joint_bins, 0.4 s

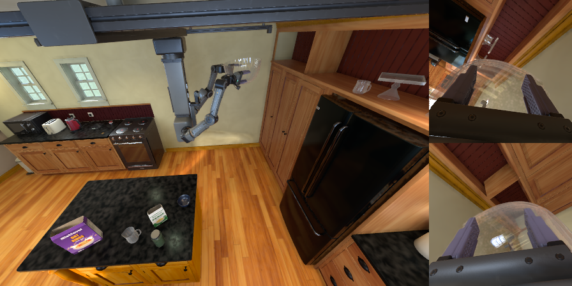R joints 126 16 -28 48 -70 -35 15, 610 -154 1067, 91 41 2, -15 38 -91, 75. L joints 130 20 -39 47 -70 -25 19, 611 158 1063, 91 -42 0, 16 35 92, 75. Torso joints 766. Base. Camera 282 -1472 1367, 2 81 -59, 100 -5 -5

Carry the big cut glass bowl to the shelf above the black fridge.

128 128 128 128 128 128 128 201 128 128 128 128 128 128 128 201 128 175 128 128
